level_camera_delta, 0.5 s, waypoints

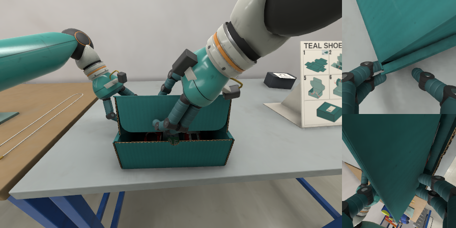R -17 133 239, -56 72 41, 3 51 -86, 57, tips 0 -38 145, 12 37 146, -12 34 146. L -136 229 359, 45 89 -5, -39 14 -91, 39, tips 0 29 146, 12 -27 146, -12 -27 147. Base. Head 0 32. Camera 1061, 0 52 85, 100 0 0

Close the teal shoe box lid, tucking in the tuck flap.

R501524485469501498492t500505500i500495500m500498500 L500500500500500500501t500500500i500500500m500500500 B500500500
